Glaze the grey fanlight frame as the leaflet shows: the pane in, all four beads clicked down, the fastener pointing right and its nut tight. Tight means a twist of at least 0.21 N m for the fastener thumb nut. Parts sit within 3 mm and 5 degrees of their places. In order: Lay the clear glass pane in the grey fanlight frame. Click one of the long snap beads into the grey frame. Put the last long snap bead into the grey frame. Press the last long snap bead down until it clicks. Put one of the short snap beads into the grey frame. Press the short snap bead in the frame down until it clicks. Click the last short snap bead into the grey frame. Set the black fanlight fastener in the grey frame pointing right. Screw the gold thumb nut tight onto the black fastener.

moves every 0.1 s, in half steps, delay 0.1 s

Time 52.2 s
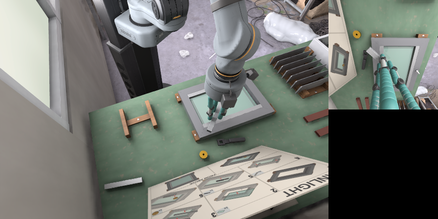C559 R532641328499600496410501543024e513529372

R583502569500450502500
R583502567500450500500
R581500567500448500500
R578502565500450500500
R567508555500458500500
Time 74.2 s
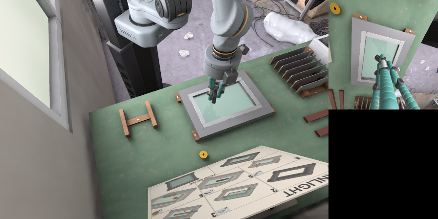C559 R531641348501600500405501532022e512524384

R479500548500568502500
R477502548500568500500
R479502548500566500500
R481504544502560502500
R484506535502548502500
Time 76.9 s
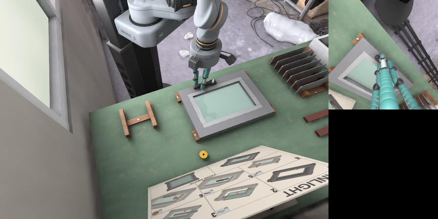C559 R523651368499600500468500595022e515524394

hold
hold
hold
hold
hold
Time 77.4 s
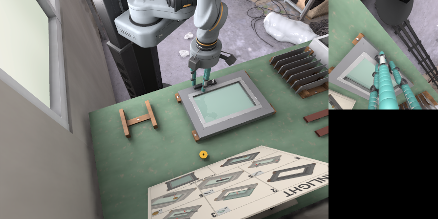C559 R523651368499600500468500595040e515524393

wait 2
R500486500500500500504
R499470494500498500500e495490532
R497466472500488500500e494496517
R498470445500476502500
R497482415500464502500
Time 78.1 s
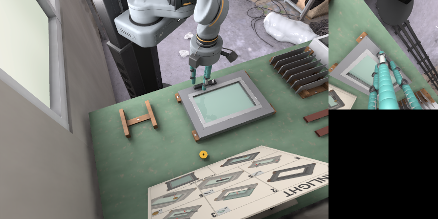C559 R522646365500600500465500594044e514523397

R497494399500456500500
R495498395500454500500
R495500393500454500500
R495500391500452498500
R496500389500452498500
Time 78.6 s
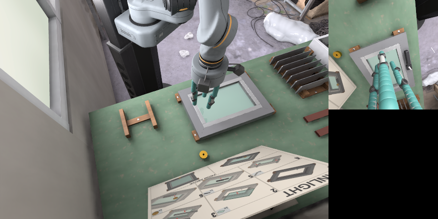C559 R521643339498600500431499572044e512528380

R493500391498454498500
R495500393498454498500
R497502397498454498500
R496508405498458498500
R496522425498468498500
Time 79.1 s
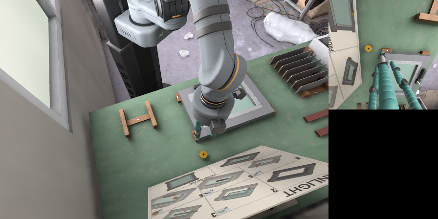C559 R519643309499600501406499535044e509539357

R498534447498478500500
R501536472496488500500
R501530488
R500516498498498498500
hold
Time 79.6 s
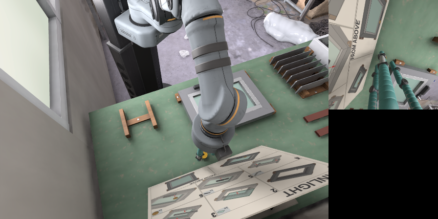C559 R519651296499600501401499517044e507549346

hold
hold
hold
R500514498
R498526498498502502500
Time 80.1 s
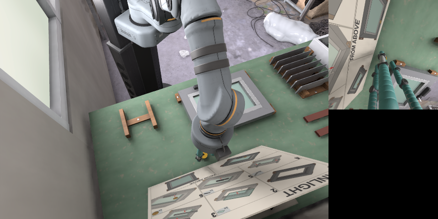C559 R518652296500600500401500516044e507549346

R500526500
R502518500500500500500
R500510500
hold
R500502500
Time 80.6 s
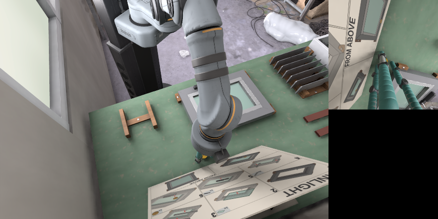C559 R518657296499600500401499517044e508552345

hold
R500500500500500500473
hold
hold
hold
hold
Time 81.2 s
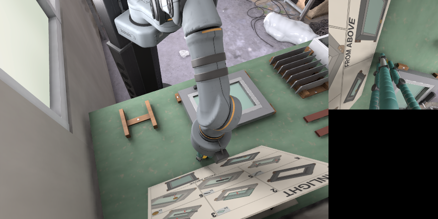C559 R518657296499600500401499517027e508552345

hold
hold
hold
hold
hold
R500486500
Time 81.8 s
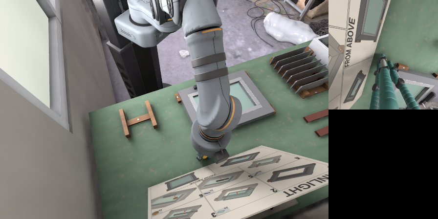C559 R518657296499600500401499517025e508552345

R500470502
R501452508500494500500
R504440517500488500500
R507442531500476500500
R509454545502464500500
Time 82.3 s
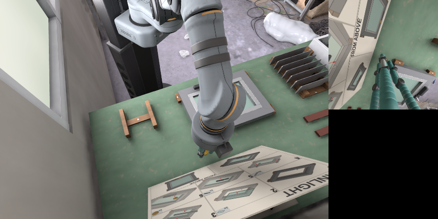C559 R519648298500600499401500512025e507546349

R514468560502454502500
R515482570502446502500
R518492578502438502500
R519498584502434500500
R517500584502434500500
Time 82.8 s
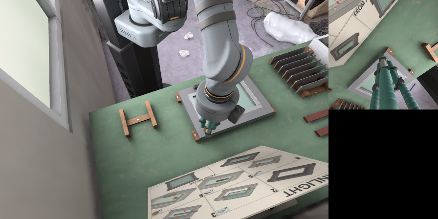C559 R523640314499600499406499466025e509533363

R519500584504434502500
R519500584504434502500
R519500584502434500500
R517500584502434500500
R517500584502434502500
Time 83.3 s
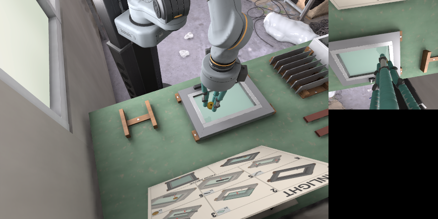C559 R528640338500600499445499417025e510525378

R519500584502434502500
R519502584502432500500
R517502584502434500500
R516502578502440500500
R514506560502454500500
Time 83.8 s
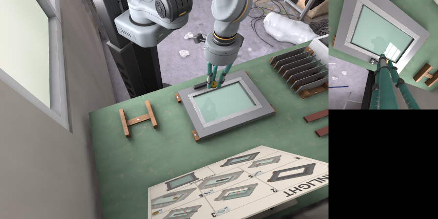C559 R533640361500600499506499400025e511521392

R510510539502470500500
R504506519504484500500
hold
hold
hold
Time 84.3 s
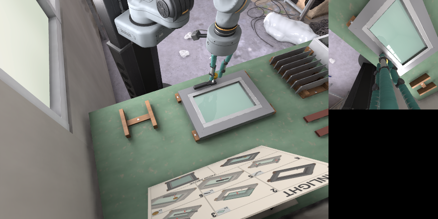C559 R536641370499600500532501405025e512520396

hold
R500504498
R500508498
R500510498
R498510500
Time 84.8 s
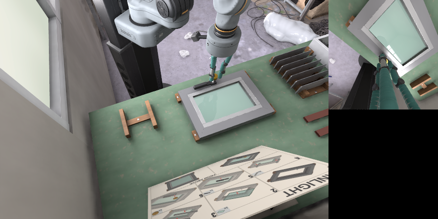C559 R536643370499600501532501405025e513520395

R498510500
R500510500
R500506500
R500502500
hold
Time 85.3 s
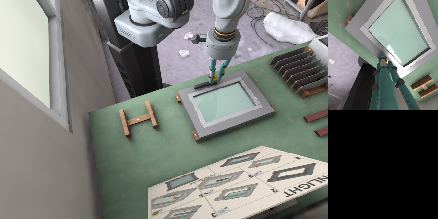C559 R535645370500600501532501405025e514521394

hold
R500504500
R500510500
R500512500
R500510500500504500500
R500504500500526500500
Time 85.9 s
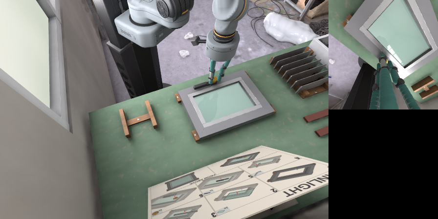C559 R536647370499600501532501405025e516522392

R500504500500554500500
R500504500500582500500
R500504498500602500500
R500504498500610500500
R500504498500612500500
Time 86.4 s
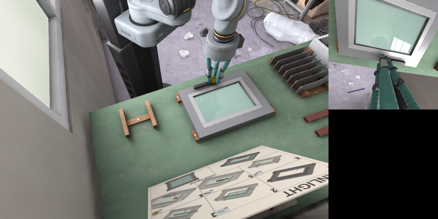C559 R535647370500600501464500407025e517522393

R500504498500614500500
R500504498500614500500
R500504498500612500500
R500504498500612500500
R500504498500614500500
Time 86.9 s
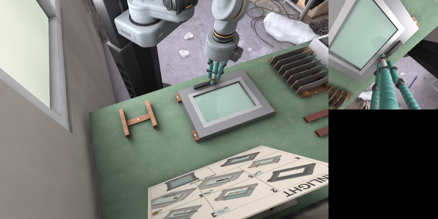C559 R535647370500600501401500487025e519523396

R500504498500614500500
R500504498500612500500
R502504498500612500500
R502504498500614500500
R500504496500614500500
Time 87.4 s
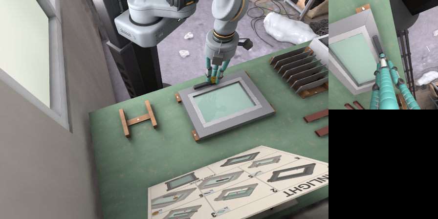C559 R535647370500600501441499580025e521524399

R500502496500612500500
R500502496500614500500
R500502496500614500500
R500502496500608500500
R500502496500582500500
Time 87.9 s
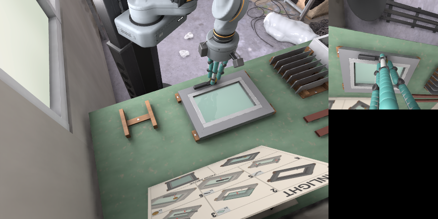C559 R535647371500600501541499591025e521525401

R500502496500550500500
R500500496500524500500
R500498496
hold
hold
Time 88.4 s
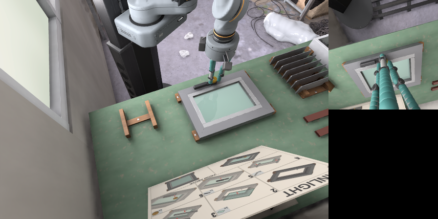C559 R535647371500600501569499573025e522525402

R500498496500500500510
hold
hold
hold
hold
hold
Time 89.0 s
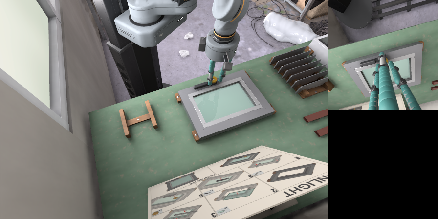C559 R536647370500600501569499573036e522525402

R500500500498488500500
R500498500498464500500
R500498500500436500500
R500500500502410500500
R500500500500398500500
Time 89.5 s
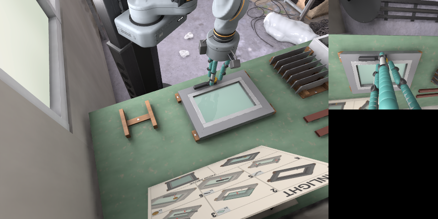C559 R536646370500600500546500589036e521525402

R500500500500394500500
R500500502500392500500
R500500500500392500500
R500500500500392500500
R498500500500394500500
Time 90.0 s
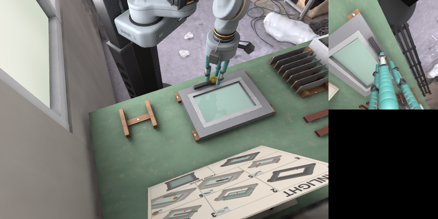C559 R536646370499600500441499581036e521524400

R500500500500394500500
R500500500500394500500
R500502500502394500500
R500502500502394500500
R500500500500394500500
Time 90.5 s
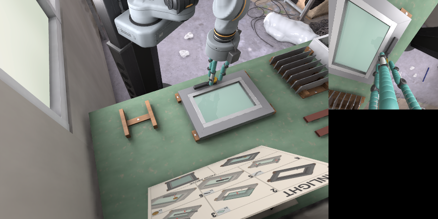C559 R536647370499600500400499492036e519523397

R500498500500392498500
R500500500502392500500
R500502500502394500500
R500500500500394500500
R500500500500394498500
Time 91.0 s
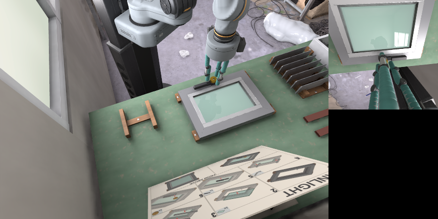C559 R536647370499600500455500411036e518522394

R500500502502394500500
R500500500500392500500e496500496
R500502500500392500500
R500502502500394500500
R500502498500410500500
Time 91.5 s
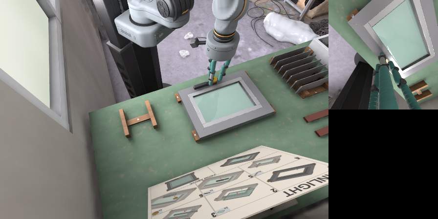C559 R535647370499600500553501415036e516522392

R500502498500438500500
R500502500500466500481
hold
hold
R500500500502500500500
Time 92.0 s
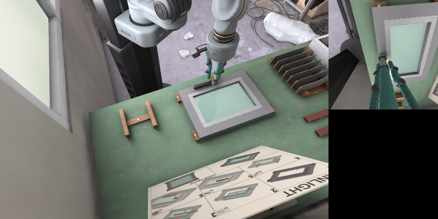C559 R535647370499600500583501444028e515522391

hold
hold
hold
hold
R500500498498516500500
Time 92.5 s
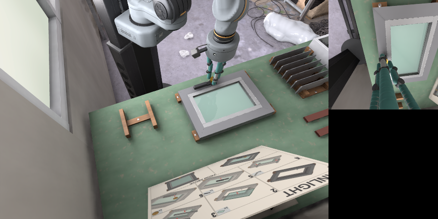C559 R535647370499600501583501444025e515522390

R500500498498540500500
R500500498500570500500
R500500498500596500500
R500500498500610500500
R500500498500614500500
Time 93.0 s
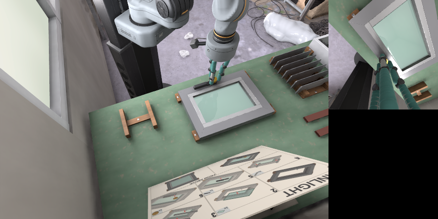C559 R536647370500600501536501407025e516522392

R500500498500614500500
R500500498500616500500
R500500498500614500500
R500498498500614500500
R500498498500614500500
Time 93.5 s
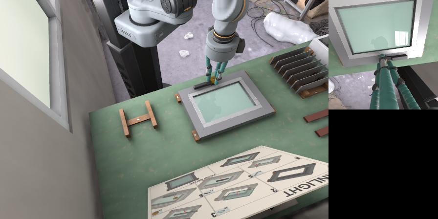C559 R536647370500600501433500425025e518522394

R500498498500614500500
R500498498500614500500
R500498498500616500500
R500498498500614500500
R500498498500614500500
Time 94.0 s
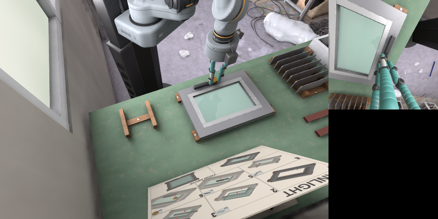C559 R535647370500600501403500526025e520523397

R500498498500614500500
R500498498500616500500
R500498498500614500500
R500498498500614500500
R500498498500616500500
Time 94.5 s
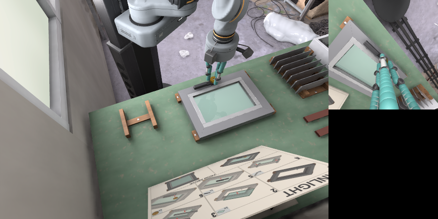C559 R535647370500600501478499598025e521524399

R502498498500616500500
R502498498500614500500
R500498496500614500500
R500498496500596500500
R500498496500566500500
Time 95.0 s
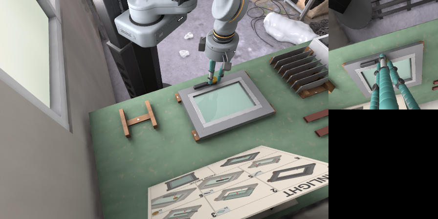C559 R535647371500600501576500565025e522525402

R500496496500536500500
R500494496500514500500
R500492496
hold
hold
R500492496498498500510
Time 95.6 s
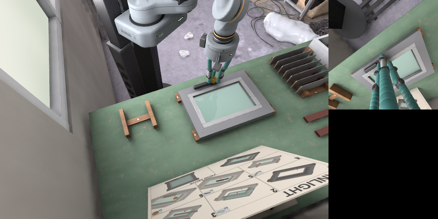C559 R535647370500600502590500544025e522526402

hold
hold
hold
R502502502500484500500
R502500502500460500500
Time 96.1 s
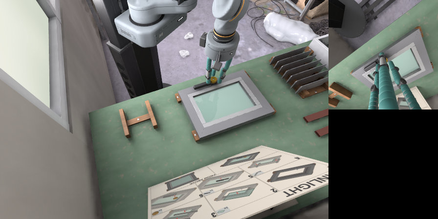C559 R535646370500600501589500546036e522525403

R500500502500432500500
R498500500500404500500
R500500500500390500500
R500500500500386500500
R500502500500384500500
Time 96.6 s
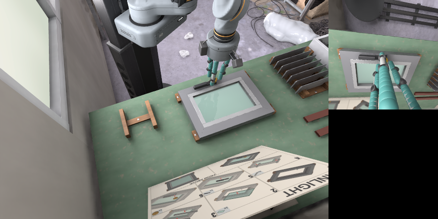C559 R536646370500600500527500596036e521525402

R500500500500386500500
R500500500500386500500
R500500500500386500500
R500500500502386500500
R500500500502386500500
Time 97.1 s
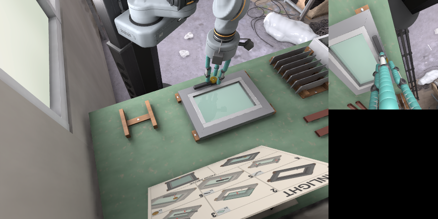C559 R535647370499600500427499568036e521524400

R500500500500386498500
R500500500500386498500
R500500500500386500500
R500500500500386500500
R500500500500386500500
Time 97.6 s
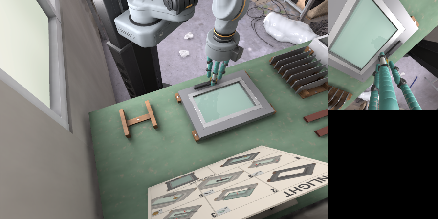C559 R536647370499600500406500466036e519523397

R498500500502386500500
R500500500502386500500
R500500500500386500500
R500500500500386500500
R500500502500386500500
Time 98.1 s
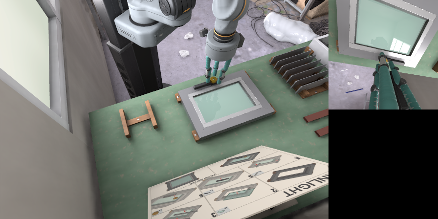C559 R535646370499600500487500401036e517522394

R500502500502388500500e495500491
R500504500502386500500
R502504500500404500500
R500502500500434498500
R500502500500464498481
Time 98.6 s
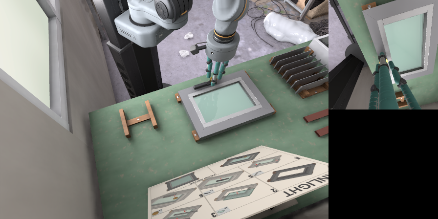C559 R536647370499600500576501435036e515522391

R500500500500488500500
R500500500
R500500500500500500500
hold
hold
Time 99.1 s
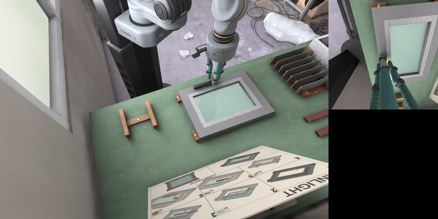C559 R535647370500600500582500443026e515522391

hold
hold
R500500500500516500500
R500500500500540500500
R500500500500568500500
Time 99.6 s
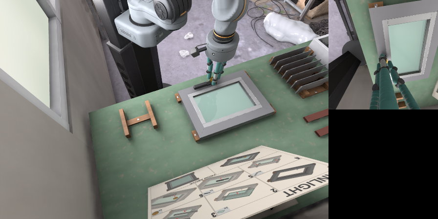C559 R535647370500600500577500436025e515522391

R500500500500596500500
R500500500500610500500
R500500500500614500500
R500500498500614500500
R500500498500614500500
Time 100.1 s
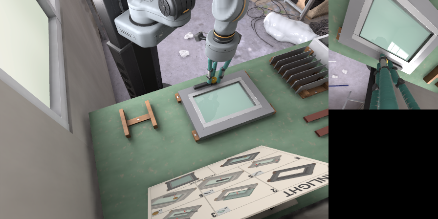C559 R535647370500600500492500400025e517522393

R500500498500614500500
R500500498500616500500
R500500498500616500500
R502500498500616500500
R500500498500614498500
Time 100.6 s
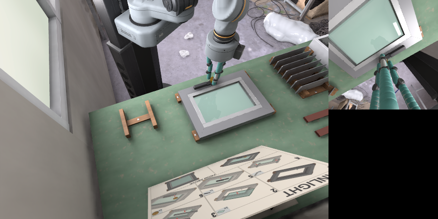C559 R535647370499600501407499462025e519523396

R500500498500614498500
R500500498500614500500
R500498496498614500500
R500498496498616500500
R500498496500614500500
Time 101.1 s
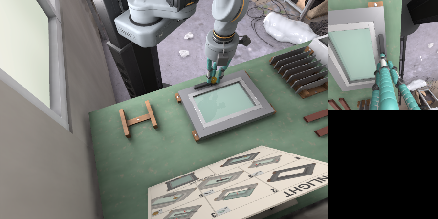C559 R535647371500600501424499565025e520524398

R500498496500614502500
R500498496498614502500
R500498496498616500500
R500498496498614500500
R500498496498616500500
